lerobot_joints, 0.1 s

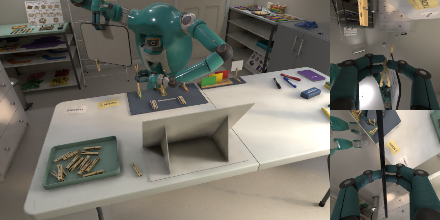R joints 132 57 -69 91 -63 108 -114, 455 -105 1156, 0 0 -100, 100 7 0, 1, tips 0 -11 129, 12 7 130, -12 7 131. L joints 68 70 -81 114 25 33 -58, 395 29 892, 6 -100 0, 100 6 1, 3, tips 0 11 129, 12 -8 130, -12 -10 130. Torso joints 423. Base. Camera 1372 710 1451, -73 -38 -57, -44 90 -3
{"right_j1.pos": 131.7, "right_j2.pos": 57.1, "right_j3.pos": -68.9, "right_j4.pos": 91.2, "right_j5.pos": -63.3, "right_j6.pos": 108.4, "right_j7.pos": -114.3, "right_grip.pos": 0, "right_thumb_x.pos": 0.0, "right_thumb_y.pos": -11.1, "right_thumb_z.pos": 129.5, "right_index_x.pos": 11.5, "right_index_y.pos": 6.7, "right_index_z.pos": 130.4, "right_middle_x.pos": -11.5, "right_middle_y.pos": 6.5, "right_middle_z.pos": 130.7, "left_j1.pos": 67.8, "left_j2.pos": 69.9, "left_j3.pos": -81.2, "left_j4.pos": 114.1, "left_j5.pos": 25.4, "left_j6.pos": 33.2, "left_j7.pos": -58.2, "left_grip.pos": 3, "left_thumb_x.pos": 0.0, "left_thumb_y.pos": 11.5, "left_thumb_z.pos": 129.0, "left_index_x.pos": 11.5, "left_index_y.pos": -7.8, "left_index_z.pos": 130.0, "left_middle_x.pos": -11.5, "left_middle_y.pos": -9.8, "left_middle_z.pos": 130.3, "t1.pos": 423.0, "forward.pos": 0.0, "left.pos": 0.0, "turn_left.pos": 0.0}

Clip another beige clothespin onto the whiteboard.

{"right_j1.pos": 131.7, "right_j2.pos": 57.0, "right_j3.pos": -68.9, "right_j4.pos": 91.2, "right_j5.pos": -63.3, "right_j6.pos": 108.4, "right_j7.pos": -114.3, "right_grip.pos": 0, "right_thumb_x.pos": 0.0, "right_thumb_y.pos": 5.9, "right_thumb_z.pos": 117.5, "right_index_x.pos": 11.5, "right_index_y.pos": -7.3, "right_index_z.pos": 121.3, "right_middle_x.pos": -11.5, "right_middle_y.pos": -11.2, "right_middle_z.pos": 116.8, "left_j1.pos": 68.0, "left_j2.pos": 65.2, "left_j3.pos": -79.7, "left_j4.pos": 113.9, "left_j5.pos": 26.1, "left_j6.pos": 28.3, "left_j7.pos": -58.8, "left_grip.pos": 0, "left_thumb_x.pos": 0.0, "left_thumb_y.pos": -0.6, "left_thumb_z.pos": 119.9, "left_index_x.pos": 11.5, "left_index_y.pos": 0.3, "left_index_z.pos": 124.9, "left_middle_x.pos": -11.5, "left_middle_y.pos": 1.2, "left_middle_z.pos": 124.2, "t1.pos": 423.0, "forward.pos": -0.1, "left.pos": -0.2, "turn_left.pos": 0.0}
